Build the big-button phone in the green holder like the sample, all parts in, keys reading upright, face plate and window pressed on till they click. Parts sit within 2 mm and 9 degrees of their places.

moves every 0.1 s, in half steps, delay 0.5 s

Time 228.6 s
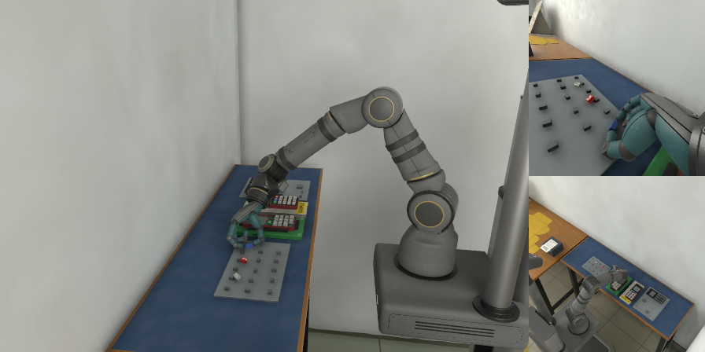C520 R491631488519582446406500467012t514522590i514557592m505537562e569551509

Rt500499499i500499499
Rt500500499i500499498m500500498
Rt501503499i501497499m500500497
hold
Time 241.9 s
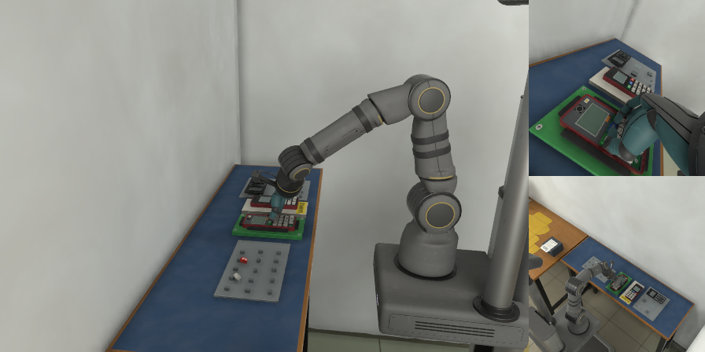C520 R505626516468595494518513598004t515526590i516549591m505537557e587543495

Rt500502499i500499500
Rt500501500
Rt500499500i500501500
Ri500502500
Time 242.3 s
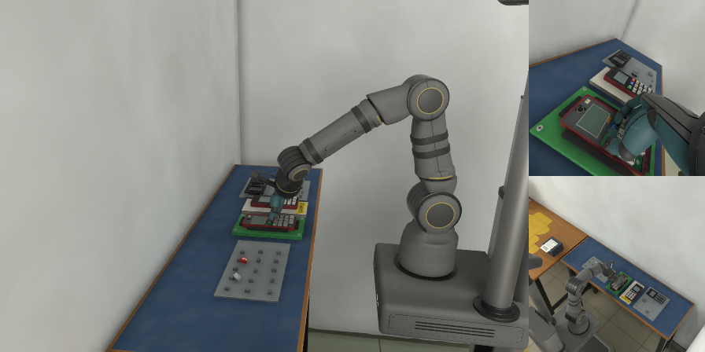C520 R504626516468595494518513598004t515526590i516548591m505537557e586543495

Rt500498500i500503500
Rt500497500i500503500
hold
hold
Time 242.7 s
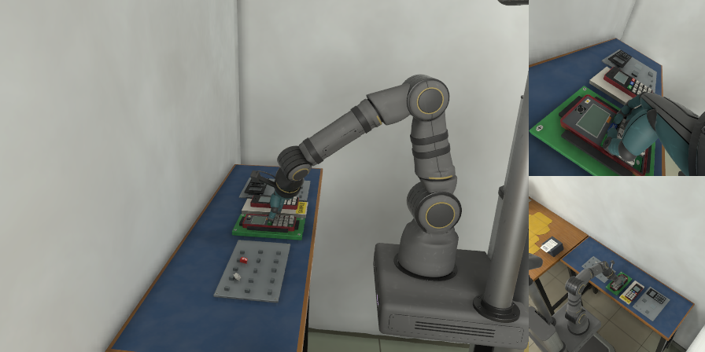C520 R504627516468595494518513598004t515526591i516548591m505537557e586543495

Ri500501500
hold
hold
hold
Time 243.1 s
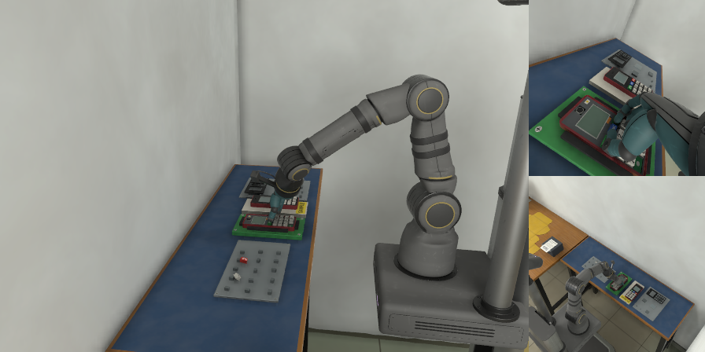C520 R504627517468595494518513598007t515523591i516550591m505537557e586543495

hold
hold
Re501500488
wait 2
Re501500486
hold
Re500500480
hold
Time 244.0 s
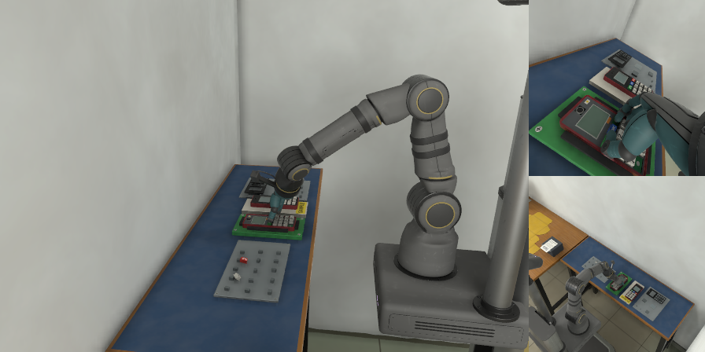C520 R504627517468595494518513598010t515522591i516552591m505537557e586543495

Re500502476
Re501502474
Re501504466
Re500506462
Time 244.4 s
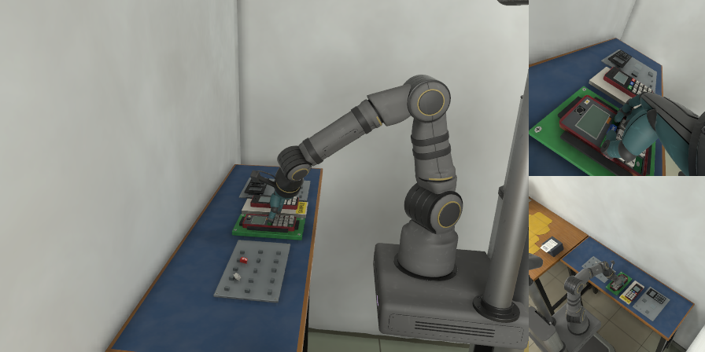C520 R504627517468595494518513598010t515522591i516552591m505537557e586543492

Re499508454
R500500502e498512443
R498494498502498502500t500498500i500501500e502512444
R495482485502496504500e512506463
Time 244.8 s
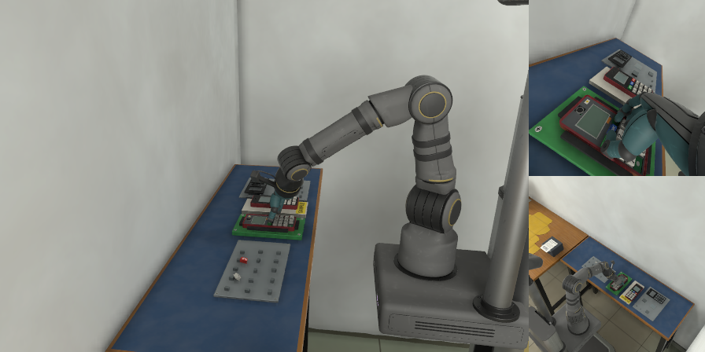C520 R504627517468595493518513598010t515522591i516552591m505537557e586543489

R489472465503492508500i500502500m500500501
R482472436506484517500t500502500i499503500m500500503
R477480407508476523500m500500504
R470488380509468531500
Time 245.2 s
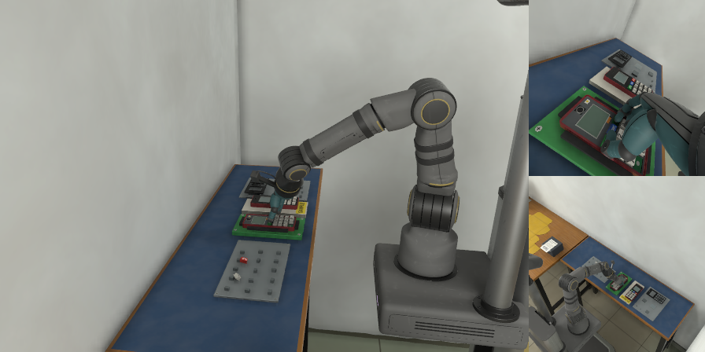C520 R504627517468595494518513598010t515522591i516552591m505537557e586544482

R467494366507464535500i499501500m500500502
R464498358506462537500
R464502356504462539500m500500501e537532429
R464512358502462538500e532542423
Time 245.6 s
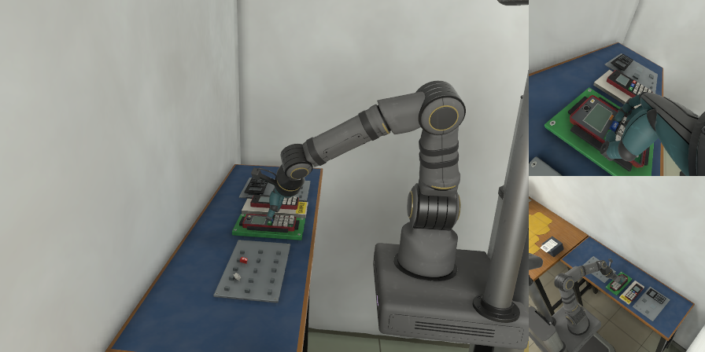C520 R503623512465593494514512598012t515520591i516554591m505536558e589545477

R465522364498462538500e524548424
R468530378497464534500e518558421
R472534401495470528500e514564423
R477536429496478520500
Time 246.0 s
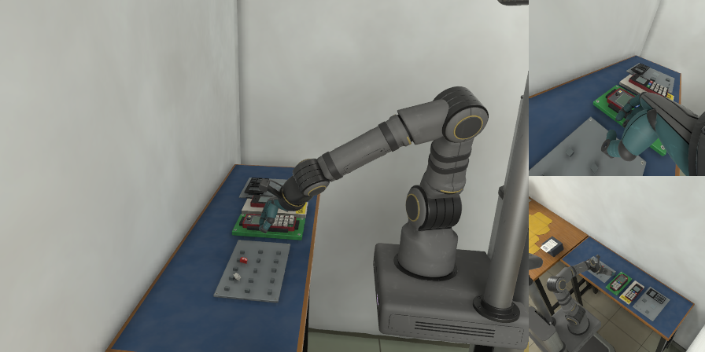C520 R498621494451587491495508600011t515523591i515556591m505536562e596547468

R482532456497486514500
R490522481497492508500
hold
hold
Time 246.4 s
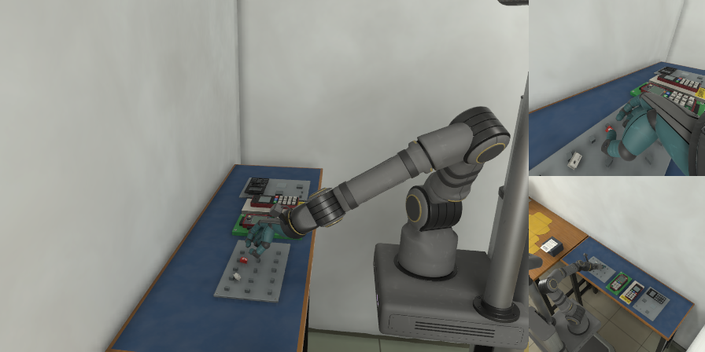C520 R491623469436574480473503596011t515523591i514556591m505536562e601555455

hold
hold
hold
hold
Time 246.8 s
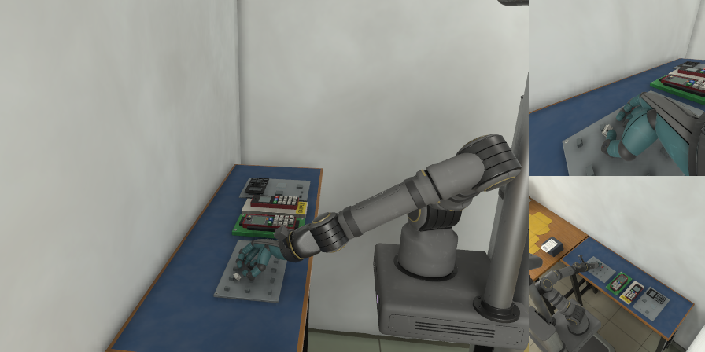C520 R488628457431566470461500592011t515523591i514556591m505536562e602564445

R494502499500500502500
R490506497500502504500
R490506495
R494504497
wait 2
Rt500503500i500498500
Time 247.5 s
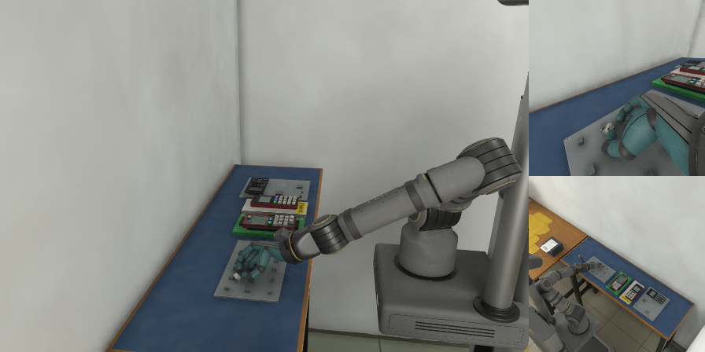C520 R487629456431565469460500591011t515523591i514556591m505536562e602565445

Rt500505500i501496501
hold
Ri501495500
Ri500495500
Rt500501500i500495500
Rt500501500i500497500
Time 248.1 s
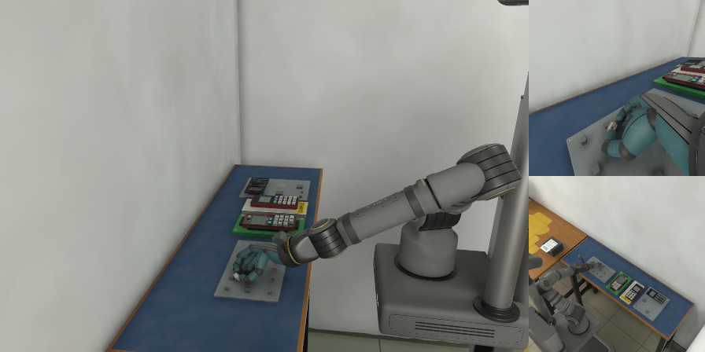C520 R486630455430564470460500592010t515523591i514556591m505536562e601567443

Rt500500499i500498499m500500499
Ri500498498m500500498
Rt500503498i501496498m500500497
Rt500503499
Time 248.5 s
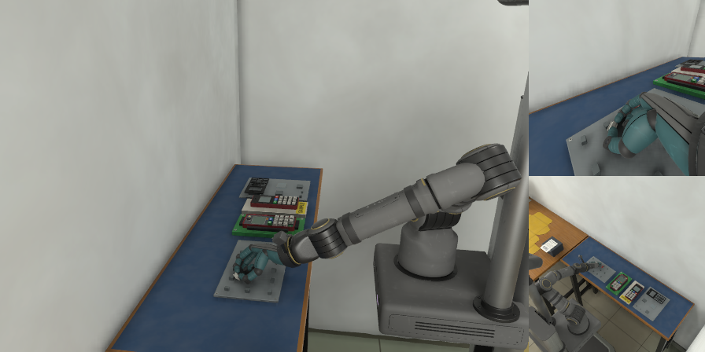C520 R486630455430564470460500592003t515528591i515551592m505536562e601567443

Rm500500498
Rm500500498
Ri500497499
hold
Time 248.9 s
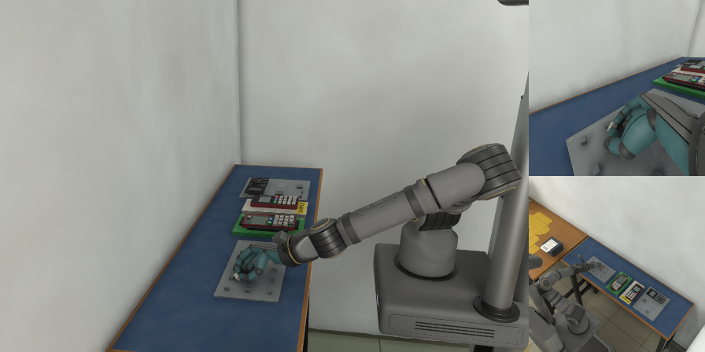C520 R486630455430564470460500592004t515526591i515549592m505536561e601567443

hold
Re497492506
Re493488509
R501496506
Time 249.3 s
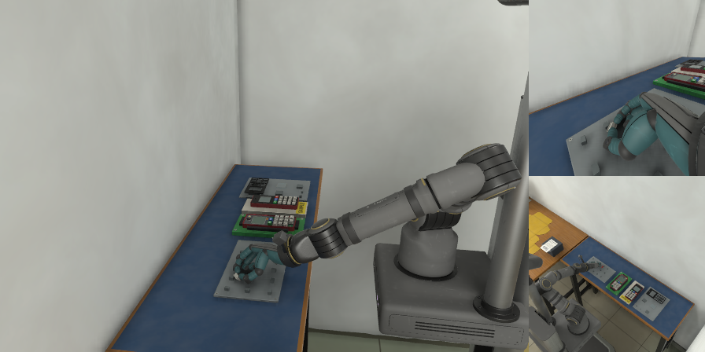C520 R486630455430564470460500592004t515526591i516549592m505536559e601567443

R511484515502504496500
R521470528505508490500e503446551
R533456552512518479500
R543452575517526468500
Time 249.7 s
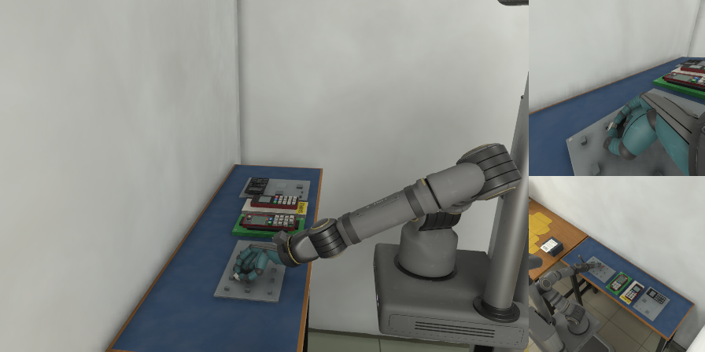C520 R486630455429564470460500592004t515526591i515549592m505536558e601567443

R554458600520536456500
R563466617521540448500
R568480627522544444500
R567490631520544442500
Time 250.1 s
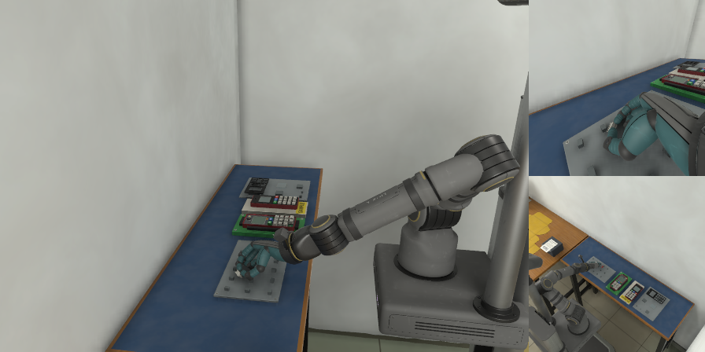C520 R488628457430566472462499593004t514526591i515549592m505536558e601562447

R567496631518544439500
R566500629512544441500
R561504619509540447500
R550510601507534454500
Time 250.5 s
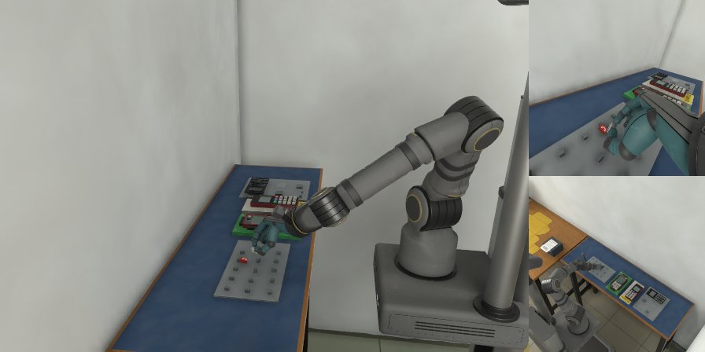C520 R496621472443581491478496598003t514526591i515548592m505536558e599549464

R537516574504526464500
R523520551503518474500
R511516527
R505508513501504494500
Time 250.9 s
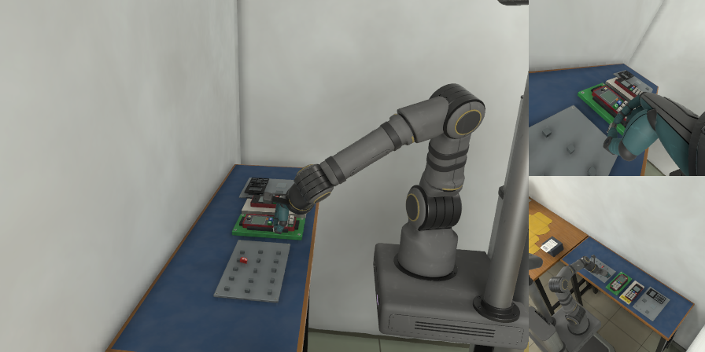C520 R507620492468594509498490599003t514526591i515548592m505536558e594545473

hold
hold
hold
hold
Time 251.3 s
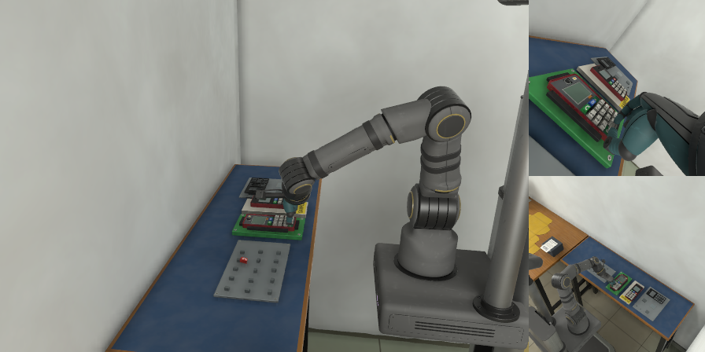C520 R516623509497599516514485598004t514526591i515548592m505536558e587547471

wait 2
R502504500500500522500
R504510500502500540500
R504514500500500540500
R502514500
R496508498
R494504497
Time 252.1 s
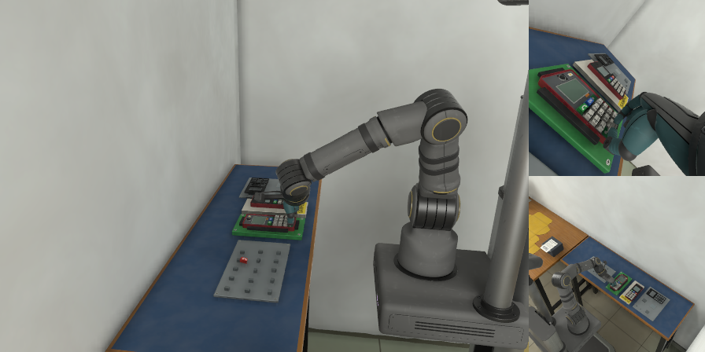C520 R517624510500599516516484597004t514526591i515549592m505536558e586548470

R494502497
hold
hold
hold
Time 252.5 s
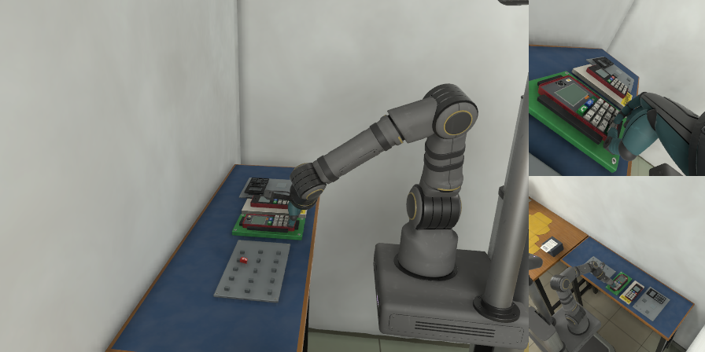C520 R517626510481597516518487597004t514526591i515548592m505536558e592546473

Rt500502499i500498499
Rt500501500i500499500
Rt500499500i500501500
Rt500498500i500502500
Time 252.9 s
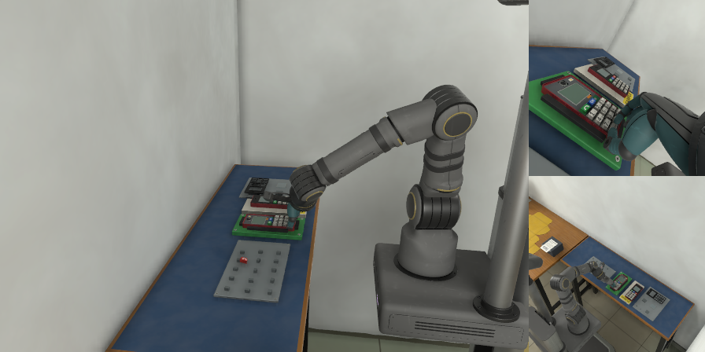C520 R516626509481597516519487597003t514526591i515549592m505536558e591546472

Rt500497500i500503500
Rt500496500i499506500m500500501
Rt500499500m500500503
hold
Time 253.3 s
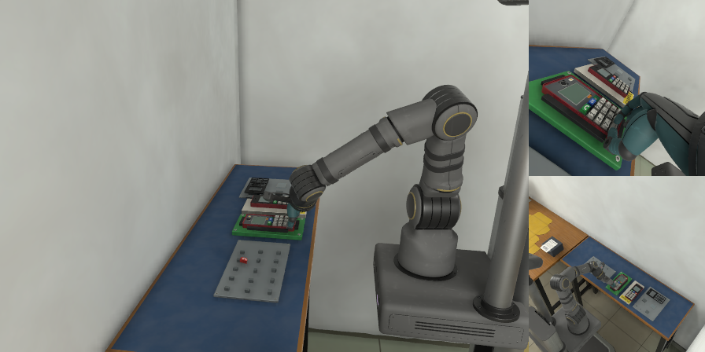C520 R516626509481597516519487597004t514526591i515549592m505536558e591546472

Ri500501499m500500503
hold
hold
R498490502t500499500i500501500
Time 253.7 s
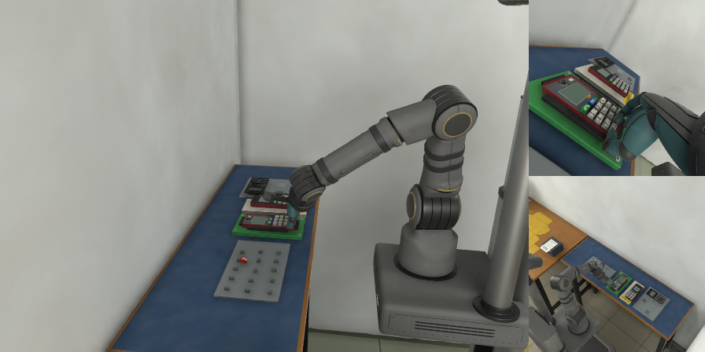C520 R516626509481597516519487597008t514524591i515552592m505536558e591546472

R500480504m500500501
R502478522490498497500
R508486543483496492500e509478573
R509498555477494490500e504480579
R509508553479496492500e502488562
R505508535486498495500
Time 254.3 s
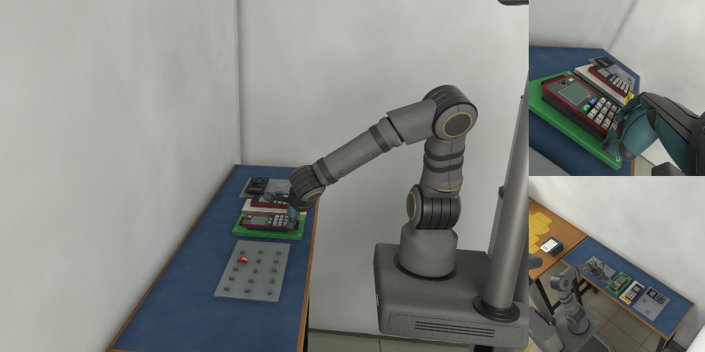C520 R516626509481597516519487597009t514524591i515555591m505536562e591546472

hold
hold
hold
hold
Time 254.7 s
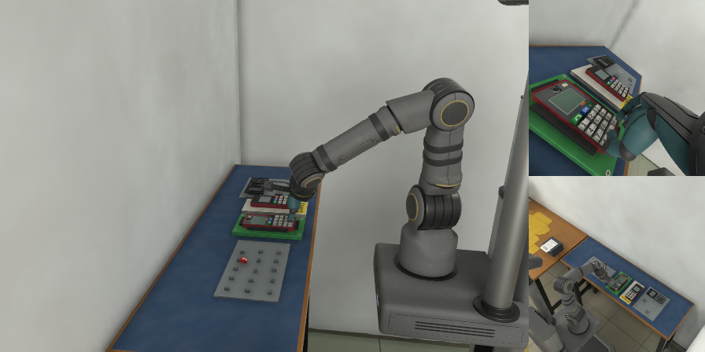C520 R517623514484598509517494598010t514523591i514556592m505536562e593543481

R500500502
hold
hold
R500506502
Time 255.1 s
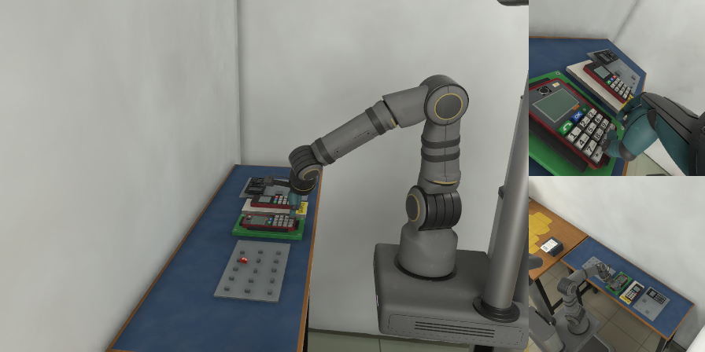C520 R518624518486599503516500599010t514523591i514556592m505536562e593542486

R500512500e494500497
Re495502491
R498506496
R499502494
R497500494
R499500494e499500492
R498500496e501500492
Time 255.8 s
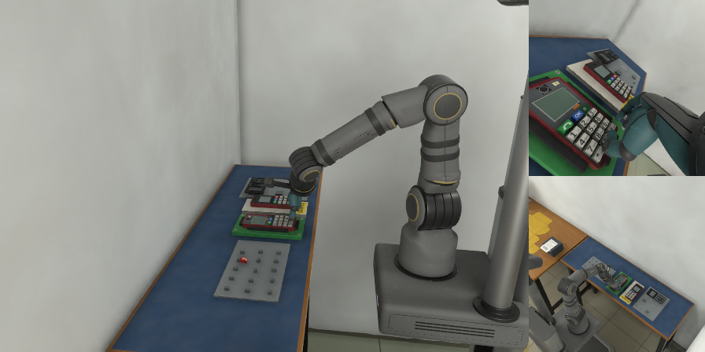C520 R518626518486599503516500599010t514523591i514556592m505536562e592542486

hold
hold
hold
R493484489500498504500t500501500i500499500
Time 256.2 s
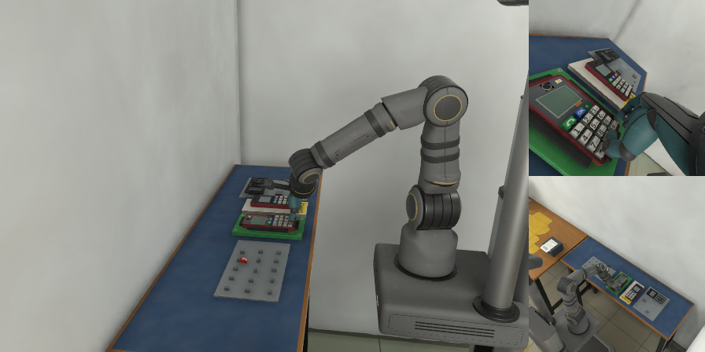C520 R518626517486599503516499599010t514523591i514556592m505536562e592543485

R484472474501496508500t500503499i500498499m500500498
R469468445502494520500
R456474419505492531500i500498499m500500497
R442486392506490543500t500499500i500500501m500500501e518516438
R434494375505488549500t501500500i500499500m500500501
